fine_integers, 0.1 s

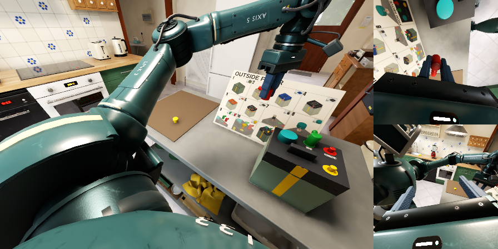R 332 -126 423, -36 93 -7, 86 36 36, 110. L 526 167 282, 0 0 -100, -96 29 0, 23. Base. Head 48 39. Camera 87 64 454, 52 58 -63, 74 -67 0
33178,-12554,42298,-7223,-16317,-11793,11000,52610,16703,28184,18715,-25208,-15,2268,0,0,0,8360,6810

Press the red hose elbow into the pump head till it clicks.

33167,-12573,42310,-7219,-16314,-11797,11000,53006,14210,28881,16643,-26632,63,0,3,10,-1,8358,6810
